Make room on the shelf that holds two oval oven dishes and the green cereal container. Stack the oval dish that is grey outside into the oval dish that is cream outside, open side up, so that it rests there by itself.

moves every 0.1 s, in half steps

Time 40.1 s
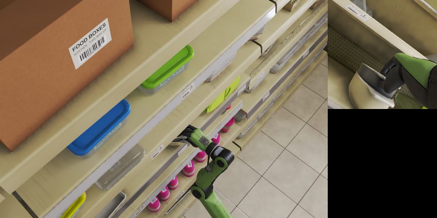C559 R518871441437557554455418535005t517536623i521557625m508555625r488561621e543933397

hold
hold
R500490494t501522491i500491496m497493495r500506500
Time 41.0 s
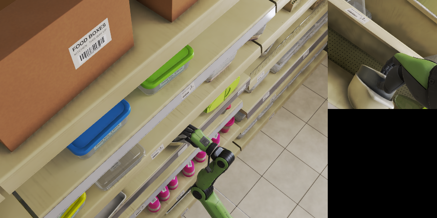C559 R518870440436555554456416533020t517536623i521571624m510570622r490585622e544933396

R498500498i500517501m505516502
Ri500515500m500517502
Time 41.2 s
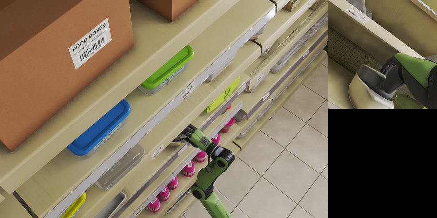C559 R518870440437556553455417534030t517536623i522581625m512580624r489590621e543932397

Rm496511501r499501500
Ri498504500m494506501
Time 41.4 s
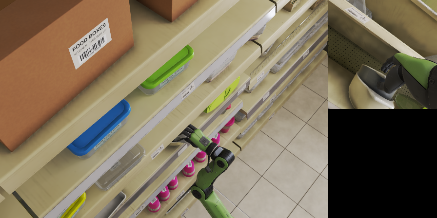C559 R518870440437556553455417534039t517536623i522590625m510589625r488591621e543932397

Rm495502500
hold
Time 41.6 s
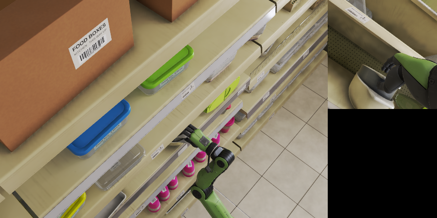C559 R518870440437556553455417534040t517535623i521591625m507590625r488591621e543932397

Rm499500500
R500500500
R500502502
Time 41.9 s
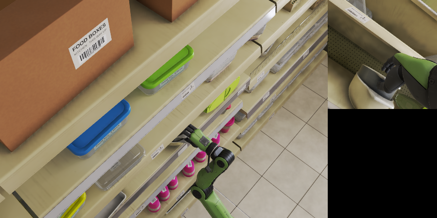C559 R518870440437556553455417534041t517535623i521591625m505591625r488591621e543932397

R500504504
hold
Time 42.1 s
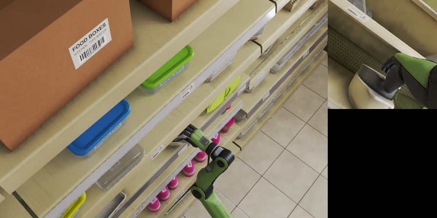C559 R518871440437557553455418535040t517535623i521591625m505591625r488591621e543932397

R500502502500500500500
R500502500
hold
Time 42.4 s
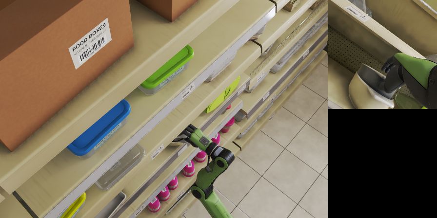C559 R518871440437557553455418535040t517535623i521591625m505591625r488591621e543932397

hold
R506500496
